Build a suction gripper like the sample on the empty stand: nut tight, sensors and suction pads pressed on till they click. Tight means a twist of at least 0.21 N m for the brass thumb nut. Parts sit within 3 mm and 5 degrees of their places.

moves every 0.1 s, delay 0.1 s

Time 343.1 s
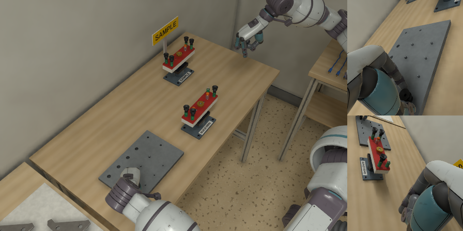C549 R573722539500600500403500476000t529554600i526560654m509555593e692718586 L459773395499600505515505401014t521466653i523419655m509445593e551732305

Lt500496500i501506500
Lt500496500i501506500
Lt500496500i500506500
Lt500498499i500504499
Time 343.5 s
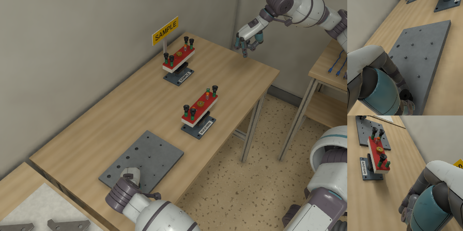C549 R573722539500600500403500476000t529554600i526560654m509555593e692718586 L459773395499600505515505401009t521463653i524424656m509445593e551732305

Lt501495498i501507497m500501497
Lt501491497i502510496m500501496
hold
Lm500500496
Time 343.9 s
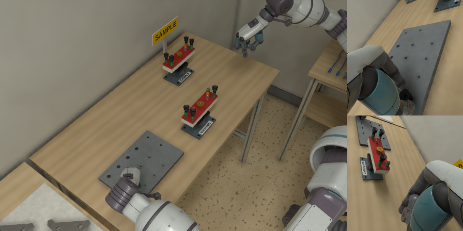C549 R573722539500600500403500476000t529554600i526560654m509555593e692718586 L459773395499600505515505401007t521463653i524425655m509446589e551732305

Lm500500496
Lm500500496
Lm500500496
hold
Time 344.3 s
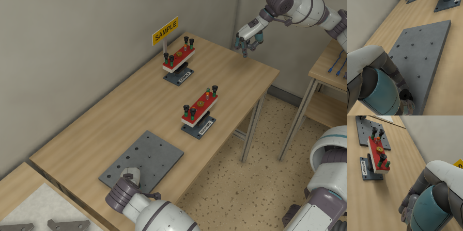C549 R573722539500600500403500476000t529554600i526560654m509555593e692718586 L459773395499600505515505401007t521463653i524425655m509446584e551732305

Lm500500496
L501499500
hold
Lm500499498
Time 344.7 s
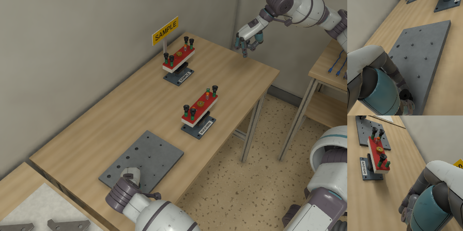C549 R573722539500600500403500476000t529554600i526560654m509555593e692718586 L460773395499600505515505401007t521463653i524425655m509445580e551732305

hold
hold
L500493499
L500485501
L502479511500502500500
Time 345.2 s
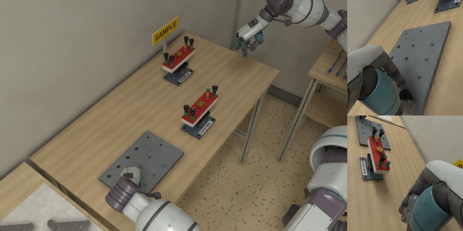C549 R573722539500600500403500476000t529554600i526560654m509555593e692718586 L459770395499600505515505401008t521463653i524425655m509445579e551731305

L505477524500504500500
L506478538499507500500
L507482548499509500500
L508484553500510500500
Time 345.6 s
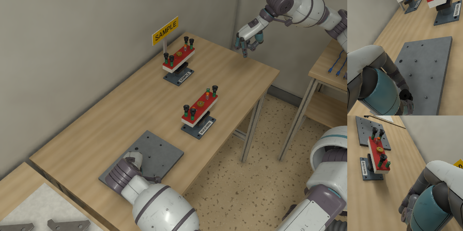C549 R574722539500600500403500476000t529554600i526560654m509555593e692718586 L462760410499600504505504400008t521463653i524425655m509445579e543723312

L509484553501511500500
L509485552501511500500
L509485552501510500500
L509485553500510499500e480475535
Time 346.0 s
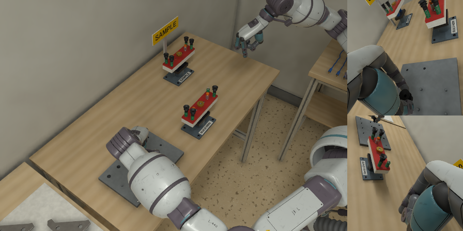C549 R573722539500600500403500476000t529554600i526560654m509555593e692718586 L465754433500600505489505401008t521463653i524425655m509445579e534710325

L509484553500510500500
L509485553501510500500
L510484552501510500500
L516484549501510500500
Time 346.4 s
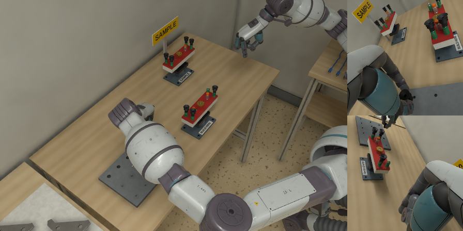C549 R573722539500600500403500476000t529554600i526560654m509555593e692718586 L469747455501600505474505403008t521463653i524425655m509445579e526700343

L524484546501511500500
L533484539500511500500
L540484533500510500500
L544483529501510500500
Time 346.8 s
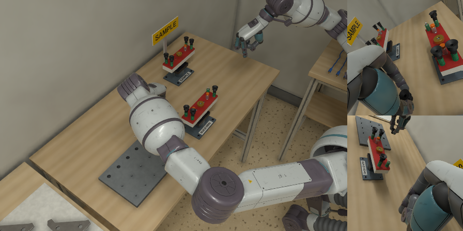C549 R573722539500600500403500476000t529554600i526560654m509555593e692718586 L482740473502600504459505409008t521463653i524425655m509445579e523693354

L545484527501510500500
L545485527500510500500e497493516
L545485527500510499500e497492518
L545486528500511499500
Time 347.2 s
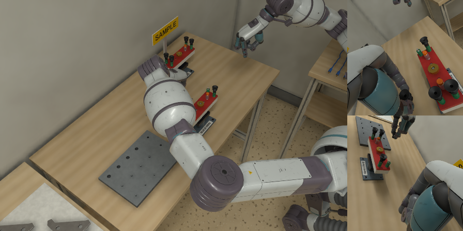C549 R573722539500600500403500476000t529554600i526560654m509555593e692718586 L502733485502600504446504416008t521463653i524425655m509445579e522689361

L545485528500511499500
L546485528500510500500
L545486527501510500500
L541496525501509499500
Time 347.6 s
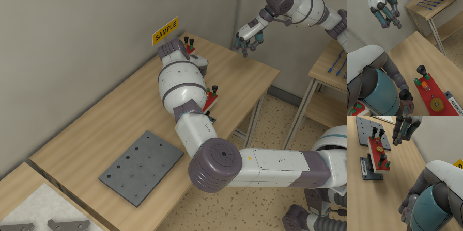C549 R574722539500600500403500476000t529554600i526560654m509555593e692718586 L522726497502600504433504425008t521463653i524425655m509445579e522682371

L535509522500508499500
L520519513500505499500
L506521504
L499514499
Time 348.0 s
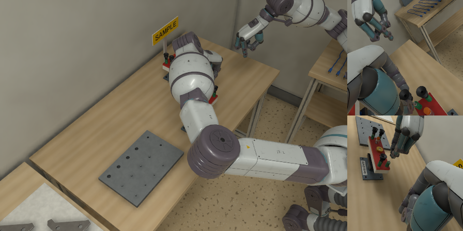C549 R574722540500600500403500476000t529554600i526560654m509555593e692718586 L531732504503600503428504431008t521463653i524425655m509445579e521682377

hold
L500501500
hold
hold
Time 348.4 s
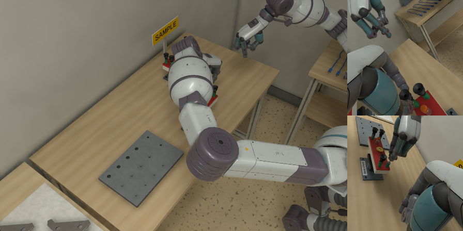C549 R574722539500600500403500476000t529554600i526560654m509555593e692718586 L531734504503600504428505431008t521463653i524425655m509445579e521683377

hold
hold
hold
L499501500499500501500t502492499
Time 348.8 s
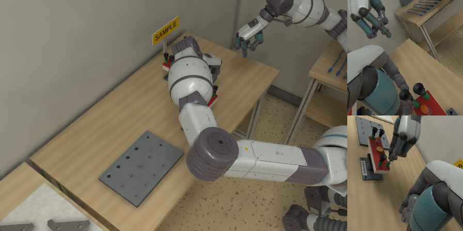C549 R573722539500600500403500476000t529554600i526560654m509555593e692718586 L531734503503600504428505431008t521463653i524425655m509445579e521683377

L499502501499500502500
L499503502499500503500
L499503502
L500502501499500501500
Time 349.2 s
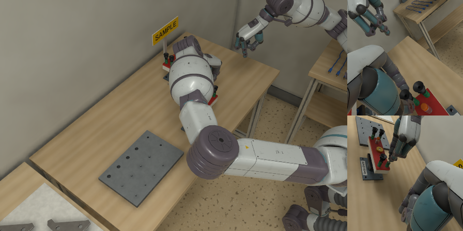C549 R573722539500600500403500476000t529554600i526560654m509555593e692718586 L530735504500600503428502431008t522463653i524425655m509445579e521682378

L500501500499500501500
hold
hold
L501499501499500502500
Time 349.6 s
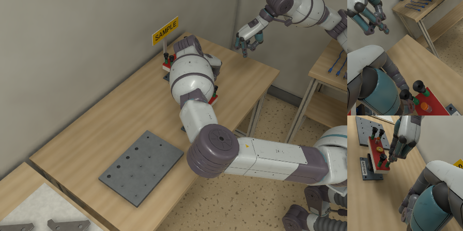C549 R573722539500600500403500476000t529554600i526560654m509555593e692718586 L530735504499600502428501431008t522463653i524425655m509445579e521681379

L501499502499500503500
L501500502
hold
L500502499
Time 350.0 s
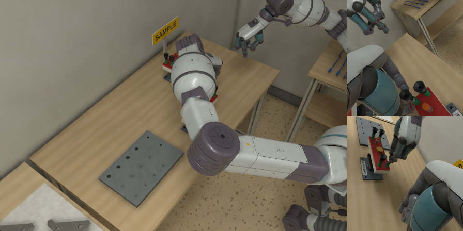C549 R574722539500600500403500476000t529554600i526560654m509555593e692718586 L531735505497600501428498431008t522463653i524425655m509445579e521680380

L500503499
L500503500
L500502500
hold
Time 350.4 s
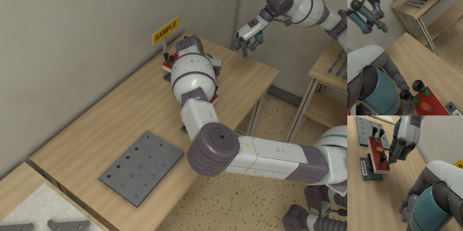C549 R573722539500600500403500476000t529554600i526560654m509555593e692718586 L531736504497600501428498431008t522463653i524425655m509445579e521681379

L500501500
Lt500491498i501508498
hold
hold
hold
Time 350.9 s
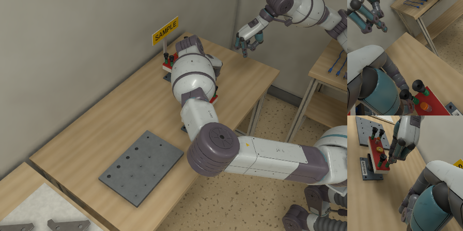C549 R573722539500600500403500476000t529554600i526560654m509555593e692718586 L531736504497600501428498431008t522463653i524425655m509445579e521681379

hold
hold
L500501500
hold
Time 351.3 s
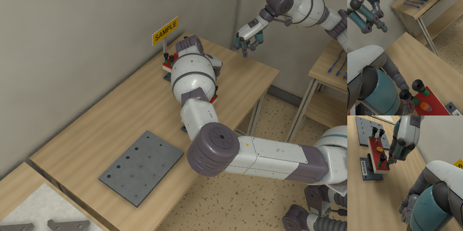C549 R573722539500600500403500476000t529554600i526560654m509555593e692718586 L531736504497600501428498431008t522462653i524425655m509445579e521681379

hold
hold
hold
L500501500
L499503500
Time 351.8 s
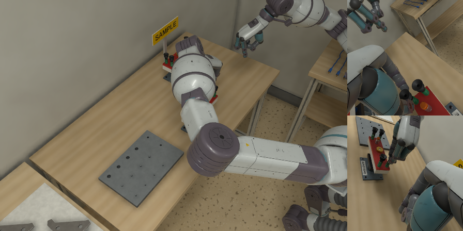C549 R573722539500600500403500476000t529554600i526560654m509555593e692718586 L531737504497600501428498431008t522462653i524425655m509445579e521681379

L499504500500500499500
hold
hold
Lt501493498i501508498
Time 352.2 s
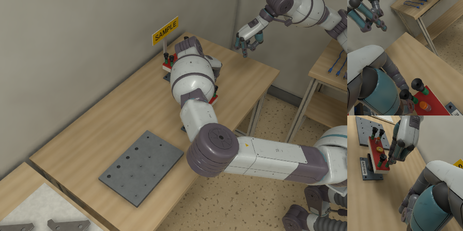C549 R573722539500600500403500476000t529554600i526560654m509555593e692718586 L530738504498600501428499431008t522462653i524425655m509445579e521681379

Lt500497499i500503499
Lt500501500i500499500
hold
L500500500t500501500i500499500
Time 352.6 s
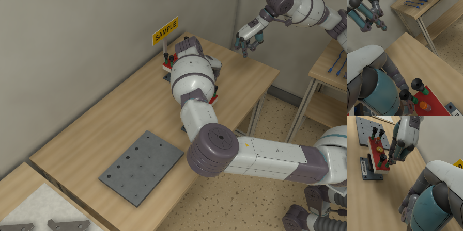C549 R573722539500600500403500476000t529554600i526560654m509555593e692718586 L530738504498600501428499431010t522464653i524423655m509445579e521681379

Lt500501500i500499500
Lt500502500i500498500
Lt500506500i499493500m500500502
Lt500507500i499492500m500500507
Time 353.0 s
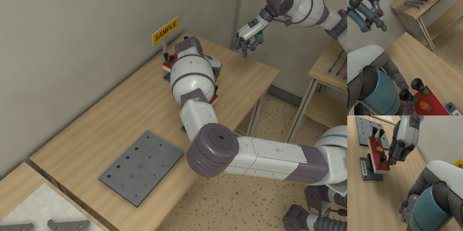C549 R573722539500600500403500476000t529554600i526560654m509555593e692718586 L531738504498600501428499431014t522466653i524420655m509445579e521681379

Lt500504500m500502509
Lm500501509
Lm500500503
Lm500500503
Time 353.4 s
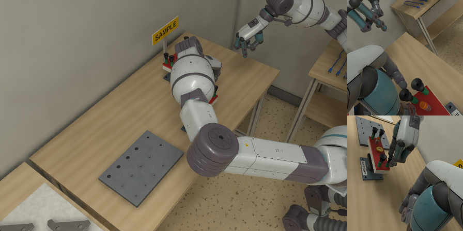C549 R573722539500600500403500476000t529554600i526560654m509555593e692718586 L531738504498600501428499431020t521471653i523414655m509446589e521681379

Lm499500503
hold
Lm500499502
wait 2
L500499500
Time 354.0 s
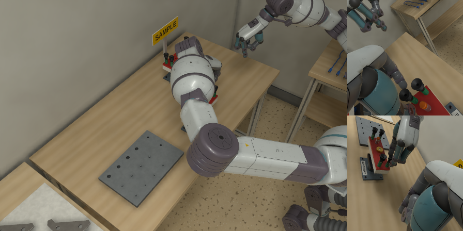C549 R573722539500600500403500476000t529554600i526560654m509555593e692718586 L531738504498600501428499431021t521471653i523414655m509446593e521681379

L500493500
L500485499
L500480499
L500480500
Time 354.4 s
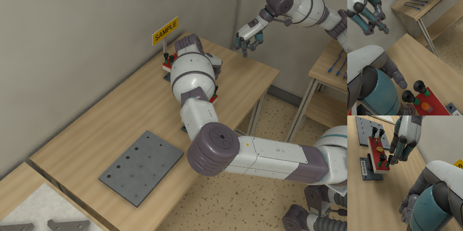C549 R573722539500600500403500476000t529554600i526560654m509555593e692718586 L530732504498600501428499431021t521471653i523414655m509446593e522680379

L500487500
L500495500
hold
hold
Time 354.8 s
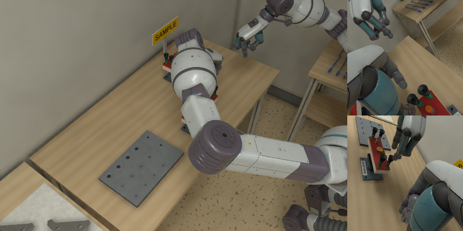C549 R573722539500600500403500476000t529554600i526560654m509555593e692718586 L530729504498600501428499431021t521471653i523414655m509446593e522678379

hold
Lt511494501i499491500m499500504
Lt544474493i501461497m498495528
Lt562450476i505434484m496449560
Lt551432456i508430471m498384540
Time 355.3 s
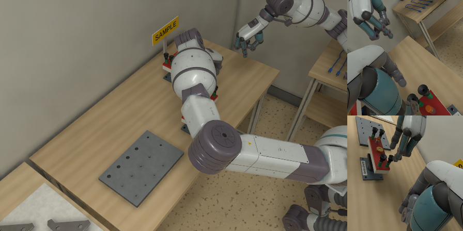C549 R573722539500600500403500476000t529554600i526560654m509555593e692718586 L530729504498600501428499431020t552456652i523388655m507444613e522678379

Lt509427446i510454473m499379503
Lt488449460i510479484
Lt488477481i507490490m501478485
Lt492495497i501504504m500495496
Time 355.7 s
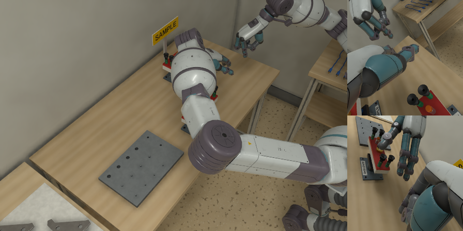C549 R573722539500600500403500476000t529554600i526560654m509555593e692718586 L530729504498600501428499431033t579377594i535329626m506318633e522678379

Lt497512509i491538527m499530517
Lt490529516i488580535m499595514
Lt478546513i492593522m502621470
Lt462554499i498570504m503587445
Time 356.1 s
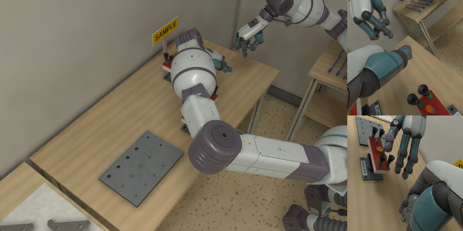C549 R573722539500600500403500476000t529554600i526560654m509555593e692718586 L530729504498600501428499431000t569394607i525384657m505387653e522678379

Lt469541492i501534496
Lm501505483
Lt489508495i500503499m501501493
Lt495503497i501506499m501500495
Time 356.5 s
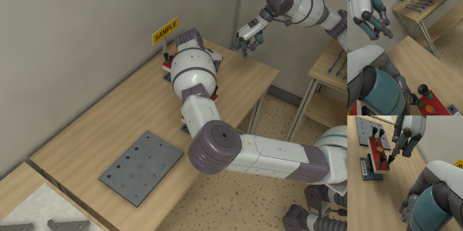C549 R573722539500600500403500476000t529554600i526560654m509555593e692718586 L530729504498600501428499431000t534443602i525434655m508446598e522678379

R495501495500500502500 L498496498500499500500t497502498m500500496
R489501488499500504500 L496492494502497499500
R481503478498500507500 L491493487505493497500i500502499
R474504470498500511500 L485497479507489496500
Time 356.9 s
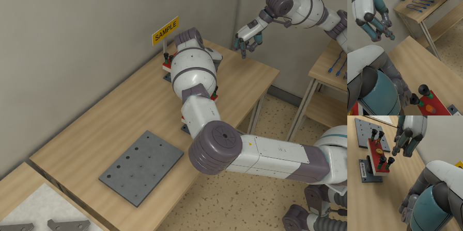C549 R570722536496600499403495476000t529554600i526560654m509555593e689720586 L529727503499600503430501428000t530445600i526440654m508446593e522679374

R469506465498500513500 L481501474508487495500
R468506463497500513500e480514496 L481502473509487495500i500499500
R467507463496500514500e479515495 L481503474510486495500
R468507464496500514500e478518494 L482502474510486495500
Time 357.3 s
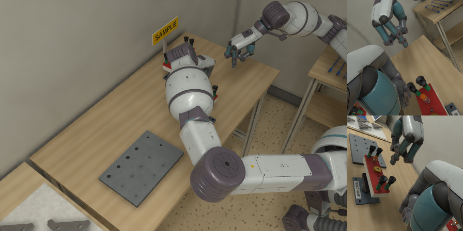C549 R556725521478597495405478476000t529554600i526560654m509555593e680726584 L522727493504599515446515417000t530446600i526440654m508446593e524688354

R469507465497500514500e475521492 L482503474509486495500
R470506466497500513500e476522492 L482503474509486495500
R476508473497500511500e482521493 L482503474509486495500
R484509482498500508500 L482502474510487495500
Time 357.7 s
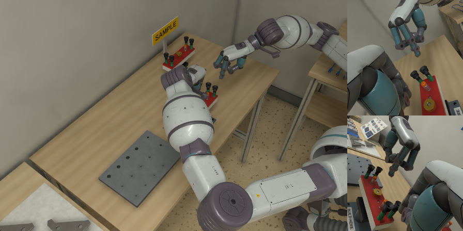C549 R542727506461592490411460478000t529554600i526560654m509555593e670734581 L514728482506595530466530411000t530446600i526440654m508446593e529700336

R492506491 L483502475509487495500
L484504476508487495500
R500500500500500501500 L487505481507490497500
L492506487505493498500
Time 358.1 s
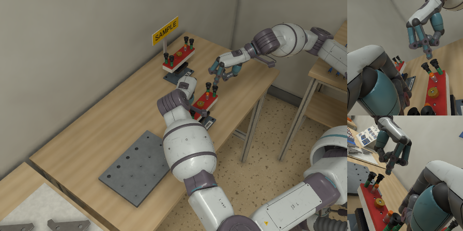C549 R539729502456589489413455478000t529554600i526560654m509555593e669737580 L507729472506590543486544411000t530446600i526440654m508446593e536711322

L495505494
hold
L500501501500500500500
hold
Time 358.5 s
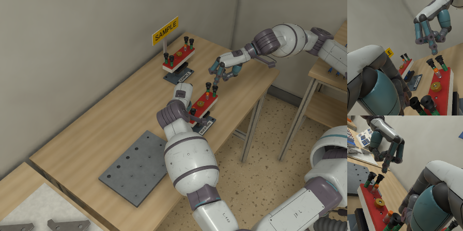C549 R539729502456589489414455478000t529554600i526560654m509555593e669737580 L505731470505589546491547412000t530446600i526440654m508446593e537714320

hold
R500502499 L500502499
R501505499 L500505499500499500500
R501506500 L500506500
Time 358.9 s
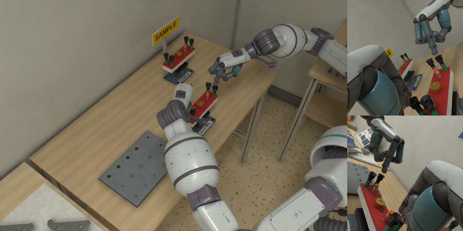C549 R539730502456589489414455478000t529554600i526560654m509555593e669738580 L505732469505588546491547412000t530446600i526440654m508446593e537714320

R500506500 L501506501
R500505500 L501505500
R500504500 L500504500
R500503500 L499503500
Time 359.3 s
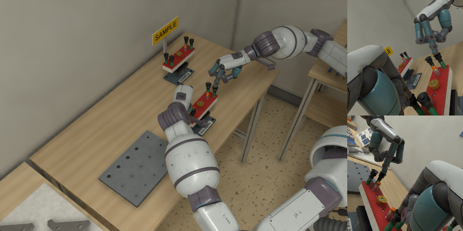C549 R539732502456589489414455478000t529554600i526560654m509555593e670739580 L506734470505588546491547412000t530446600i526440654m508446593e538715320

R500503500 L500503500
R500503500 L500503500
R500504500 L500504500
R499505500 L499505500
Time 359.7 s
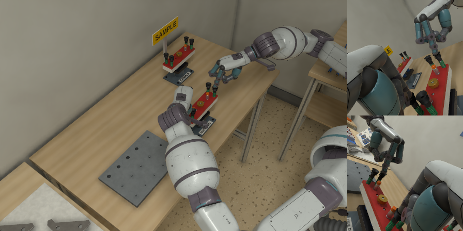C549 R539733502456589489414454478000t529554600i526561654m509555593e670740580 L506734469505588547491547412000t530446600i526440654m508446593e538715319

R499506500500501500500 L499506501i500498501
R499507501 L499507501
R498508501i500497499 L499508501i500499500
R498509500 L499509501i500502499
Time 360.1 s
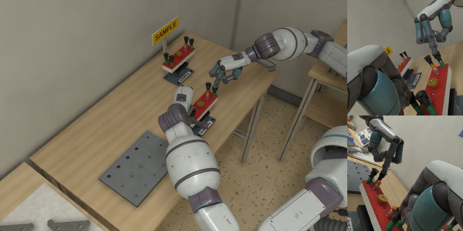C549 R539733502455589490414454479000t529554600i526562654m509555593e670741580 L506735469505588547491547412000t530445600i526438654m508446593e538715319

R498509500i500496499 L498510501
R498510501i501495498
hold
Ri501494498 L498510502i500502499
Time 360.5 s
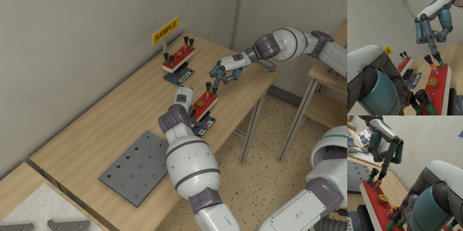C549 R540734502454588490414453479000t529555600i525564655m509555593e670741580 L506735469505588547491547412000t530446600i526439654m508446593e538715319

Ri500496499
Ri501495498
Ri501493498
Ri501492498 L498509502i500502499
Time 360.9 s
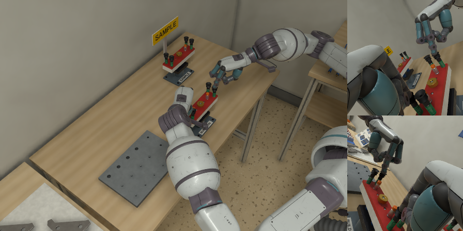C549 R540734502454588490414453479000t529555600i525565655m509555593e670741580 L506735469505588547491547412000t530446600i526439654m508446593e538715319

R497508501i502488496 L498508502
R497506501i501490497 L498506501
R497504501 L498504501i500502499
R498503500i502490497 L498502501
